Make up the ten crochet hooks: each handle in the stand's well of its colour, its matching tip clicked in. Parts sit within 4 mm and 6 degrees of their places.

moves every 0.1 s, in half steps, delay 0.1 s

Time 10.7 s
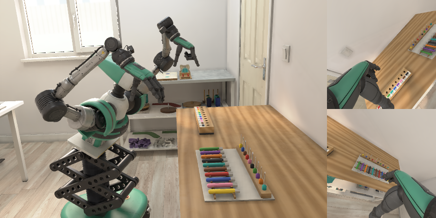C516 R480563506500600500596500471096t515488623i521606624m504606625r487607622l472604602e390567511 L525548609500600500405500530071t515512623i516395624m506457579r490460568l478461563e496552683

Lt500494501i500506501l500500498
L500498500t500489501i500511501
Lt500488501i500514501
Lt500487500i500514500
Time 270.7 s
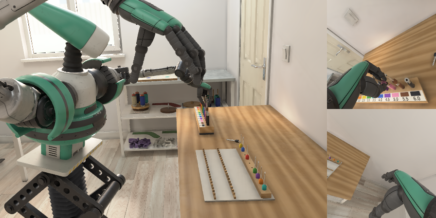C516 R500522378500600500597499478096t515488623i521606624m504606625r487607622l472604602e400511382 L546598602508600502406508468003t515463624i524444625m506444625r490457556l478458551e440561622

hold
L501508503
hold
hold
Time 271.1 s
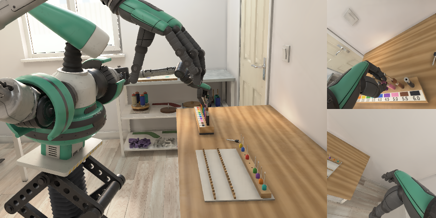C516 R500522378500600500597499478096t515488623i521606624m504606625r487607622l472604602e400511382 L546599602508600502406508468003t515463624i524444625m506444625r490457556l478458551e439561622

L496504500502500490500t500488496i498508497m500505498
L494504500503500482500t500496499i499503499m500502499
L494502500502502484500t500501500i500499500m500499500
L496500499502506490500t500501500m500499500
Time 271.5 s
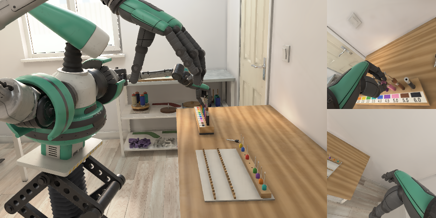C516 R500522378500600500597500478096t515488623i521606624m504606625r487607622l472604602e400511381 L546599602516599504407516468004t515463624i524444625m506444625r490457556l478458551e436563622

L500498500504510491500t500502500i500498500m500498500
L501496498504514489500t500502500i500498500m500498500
L500494500503514486500t500506500i500493500m500494500r500501501l500501501
L497492501503516486500t500511500i500488500m500488500r500501502
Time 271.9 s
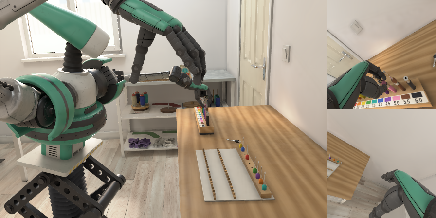C516 R500522378500600500597500478096t515488623i521606624m504606625r487607622l472604602e400511382 L546599601523597505406524476009t515466624i524441625m506441625r490457556l478458551e432565622

L497494501504514489500t500516500i500484500m500484500r500502506l500501504
L500496500503510493500t500518500i500483500m500482500r500501504l501501503
L500498500501506496500t500518500i500482500m500483500r500501507l501501506
Lr500501505
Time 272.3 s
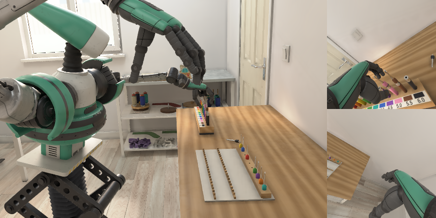C516 R500521378500600500597499478096t515488623i521606624m504606625r487607622l472604602e400511382 L546597602531595505406531485046t515484624i524423626m506422625r490459561l478460554e428566622

Ll501501504
Ll500500502
Lr500500501
Ll500500501
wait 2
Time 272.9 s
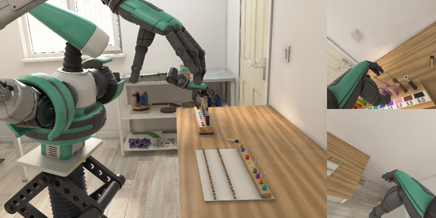C516 R500522378500600500597500478096t515488623i521606624m504606625r487607622l472604602e400511382 L546597602531595504406531486064t515493624i524413625m506414625r490460566l478461559e427567622

L508506501
L514514501
L518524503e517502500
L518528503501498498500
L512526503
